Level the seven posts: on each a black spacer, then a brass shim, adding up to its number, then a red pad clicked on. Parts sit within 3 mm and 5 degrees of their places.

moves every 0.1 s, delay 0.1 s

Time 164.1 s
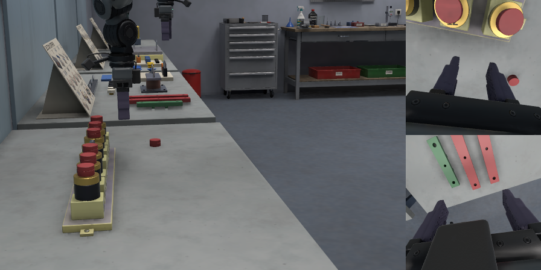C513 R462537849500600500503500600094e517416851 L448575635500600500486500599046e481462585

L519523545
L518522545
L518522545
L518520543
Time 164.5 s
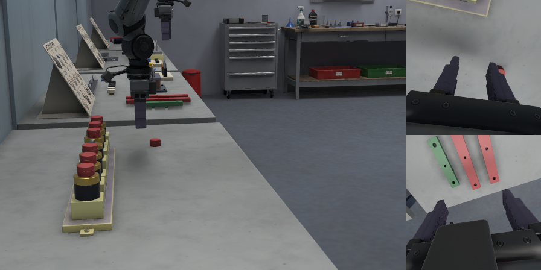C513 R462537849500600500503500600094e517416851 L456585655500600500486500599046e472472597

L516519539
L512516529
L508513519
L504507509
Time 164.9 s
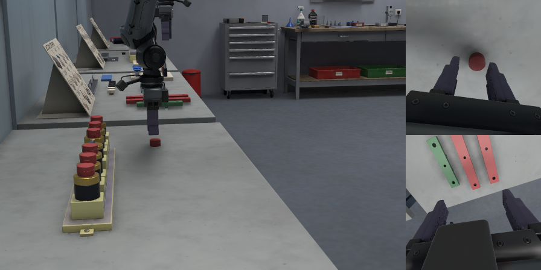C513 R462537849500600500503500600094e517416851 L462593668500600500486500599046e468481607

hold
hold
L500500499
hold
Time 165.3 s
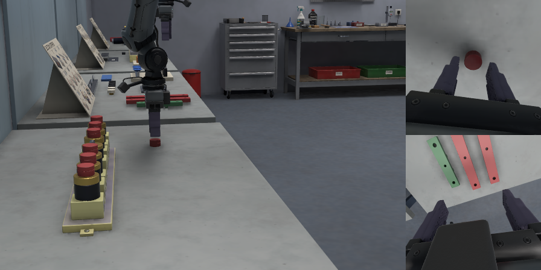C513 R462537849500600500503500600094e517416851 L462593669500600500486500599046e468481607

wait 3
L500501499
hold
L500500500
hold
L500506501
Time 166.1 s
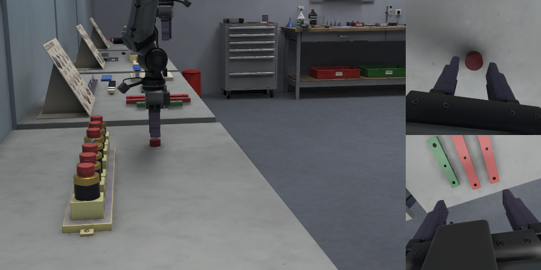C513 R462537849500600500503500600094e517416851 L462593669500600500486500599046e468481607

L500518500e499507507
L501521500500500500460
L500512500500500500460
L500504500500500500460
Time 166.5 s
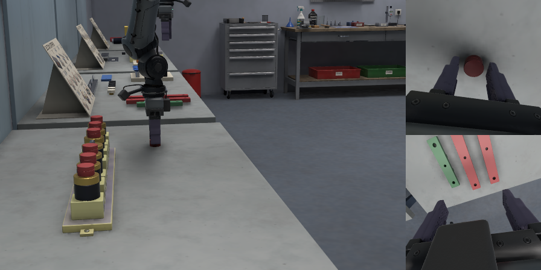C513 R462537849500600500503500600094e517416851 L462600669500600500487500599046e468484610

hold
L500500500500499500460
hold
hold
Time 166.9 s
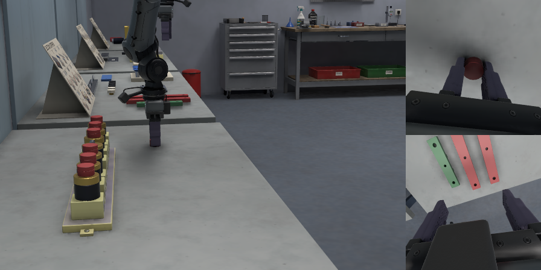C513 R462537849500600500503500600094e517416851 L462600669500600500486500599031e468485610

hold
hold
L498489492
L495477483
L491469471
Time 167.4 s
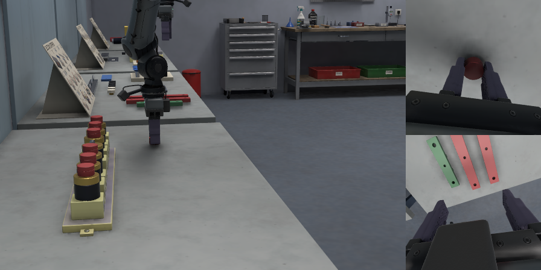C513 R462537849500600500503500600094e517416851 L461595665500600500486500599031e469481606

L489468463
L487470457
L487472455
L487475455e522474471
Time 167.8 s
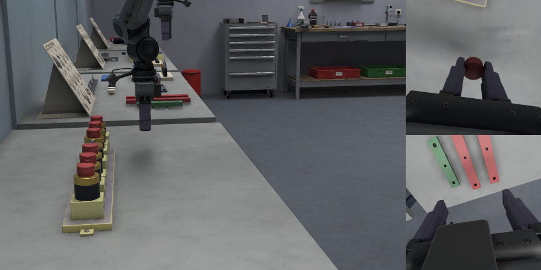C513 R462537849500600500503500600094e517416851 L456582647500600500486500599031e477469591

L486477454e523475474
L485479452e524478477
L486482451
L486485451
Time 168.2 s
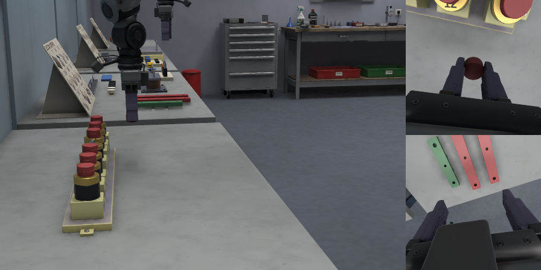C513 R462537849500600500503500600094e517416851 L449573626500600500486500599031e487459580

L485487451
L485489450
L485491449
L485495448
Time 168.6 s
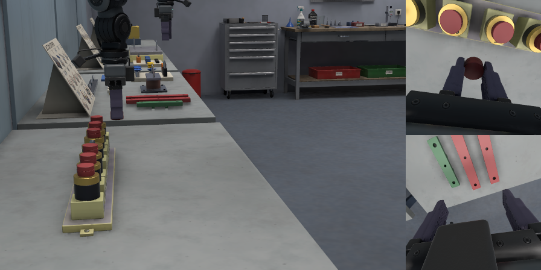C513 R462537849500600500503500600094e517416851 L443568604500600500486500599031e495456575

L484498448
L485502451
L487506456e493500503
L490510468
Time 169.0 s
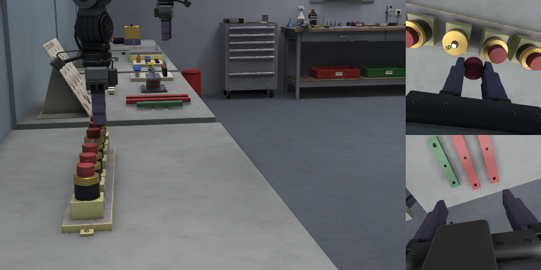C513 R462537849500600500503500600094e517416851 L436568583501600500486500599031e495455575

L493510479
L498508490
hold
hold
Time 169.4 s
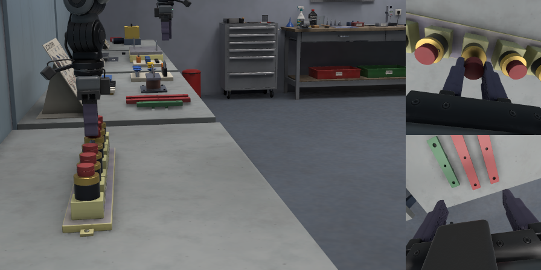C513 R462537849500600500503500600094e517416851 L434572577500600500486500599031e493457576

hold
L500504500
L500508500
L500510501
L500510500
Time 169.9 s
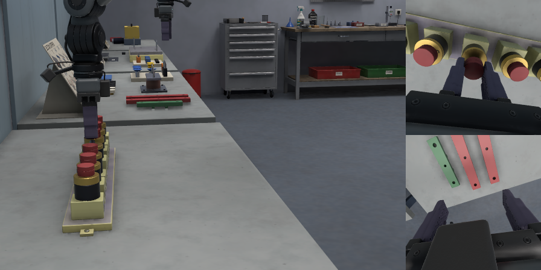C513 R462537849500600500503500600094e517416851 L434574577500600500486500599031e492458577

L500511500
L500511500
L500508500
hold
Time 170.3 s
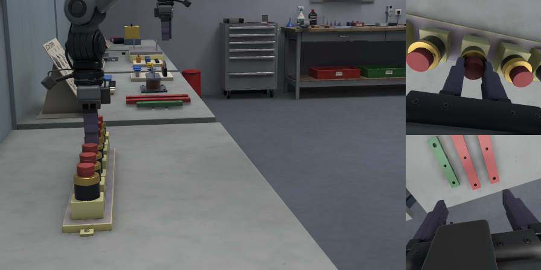C513 R462537849500600500503500600094e517416851 L434577577500600500486500599031e491459578

L500503500
L500498500
L500497500
hold
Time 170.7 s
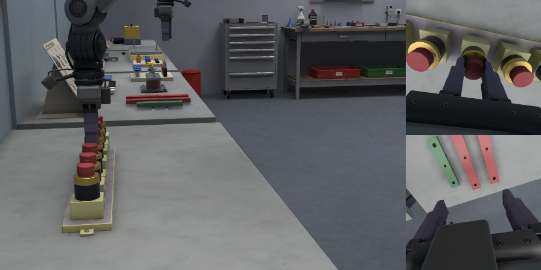C513 R462537849500600500503500600094e517416851 L434577577500600500486500599031e491459578

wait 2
L500497500500501500531
hold
L500497500500500500500
hold
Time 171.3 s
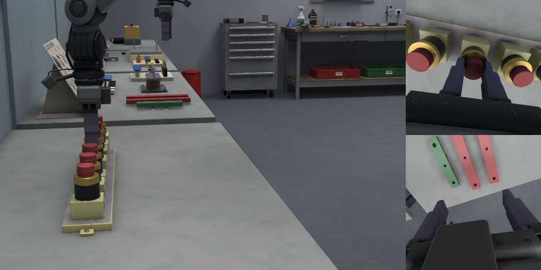C513 R462537849500600500503500600094e517416851 L434576577500600500486500599042e492459577

hold
hold
L503495500
L508484501
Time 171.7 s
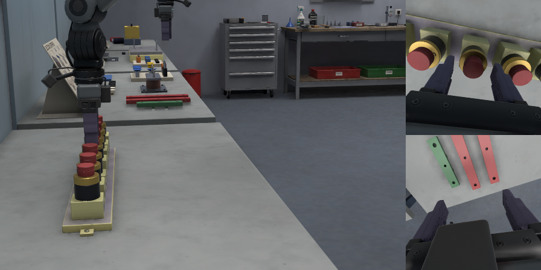C513 R462537849500600500503500600094e517416851 L435576577500600500486500599062e492458577

L516475502
L525471503
L532470504
L533470505
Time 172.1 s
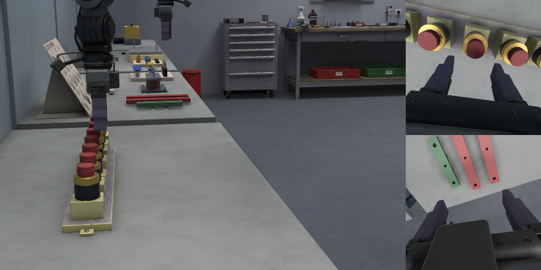C513 R462537849500600500503500600094e517416851 L443564578500600500486500599062e506452570

L532471505
L531473505
L528480504
L520489503
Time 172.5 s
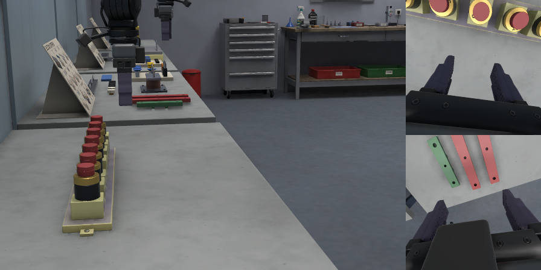C513 R462537849500600500503500600094e517416851 L457552580499600500486500599062e523450567

L512496502
L505499501
hold
hold
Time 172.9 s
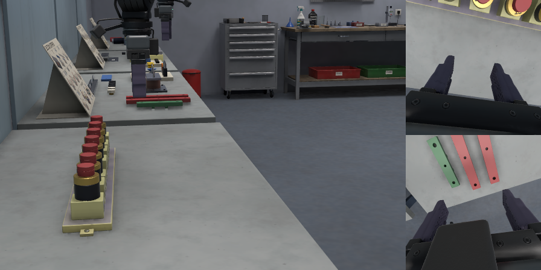C513 R462537849500600500503500600094e517416851 L462550581500600500486500599062e526449566

hold
hold
hold
hold
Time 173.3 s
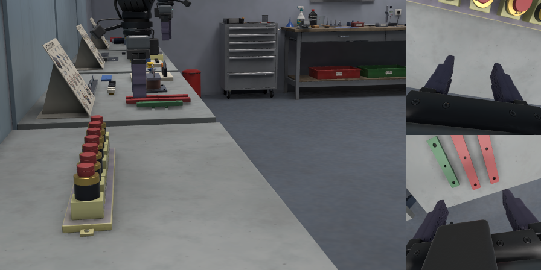C513 R462537849500600500503500600094e517416851 L462550581500600500486500599062e526449566

hold
hold
hold
hold
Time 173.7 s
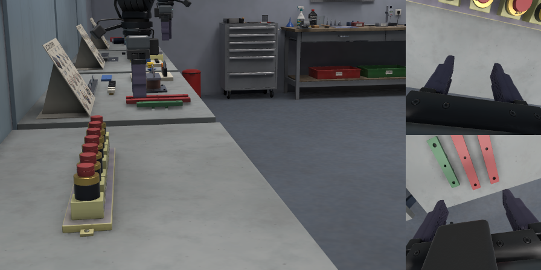C513 R462537849500600500503500600094e517416851 L462550581500600500486500599062e526449566

done
